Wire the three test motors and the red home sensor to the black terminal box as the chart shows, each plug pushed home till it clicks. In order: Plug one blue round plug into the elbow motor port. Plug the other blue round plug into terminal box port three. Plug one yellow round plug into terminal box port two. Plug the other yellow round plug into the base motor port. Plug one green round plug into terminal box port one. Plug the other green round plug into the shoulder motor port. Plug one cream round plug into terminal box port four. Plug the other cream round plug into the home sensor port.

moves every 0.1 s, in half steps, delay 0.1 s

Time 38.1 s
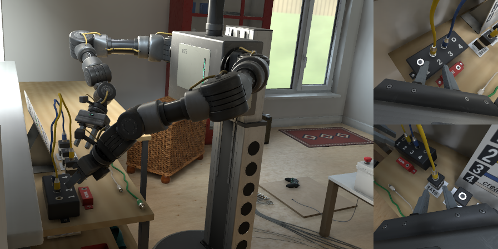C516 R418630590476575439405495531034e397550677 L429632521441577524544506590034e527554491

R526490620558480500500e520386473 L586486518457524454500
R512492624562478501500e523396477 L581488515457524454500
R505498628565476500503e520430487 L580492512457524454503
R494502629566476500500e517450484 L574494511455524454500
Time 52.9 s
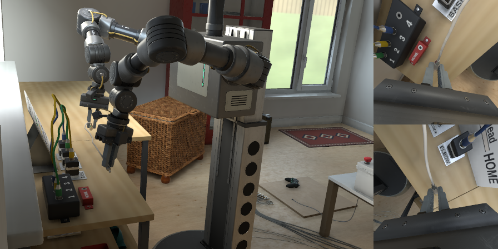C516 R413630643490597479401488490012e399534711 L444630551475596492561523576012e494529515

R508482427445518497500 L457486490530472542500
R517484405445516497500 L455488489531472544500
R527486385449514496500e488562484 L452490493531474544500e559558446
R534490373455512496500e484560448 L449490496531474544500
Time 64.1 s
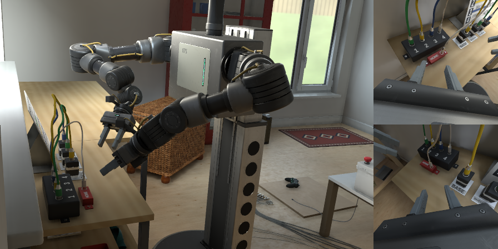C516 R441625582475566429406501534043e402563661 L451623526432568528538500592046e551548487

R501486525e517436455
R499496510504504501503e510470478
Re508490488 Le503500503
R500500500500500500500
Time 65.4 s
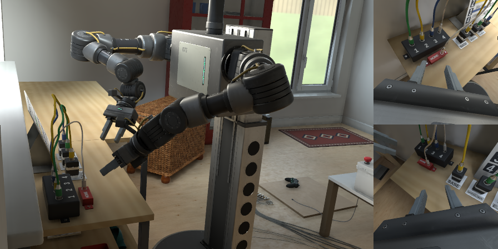C516 R441622586472568432407500538046e405550652 L451623526432568528538500592046e551549487

done
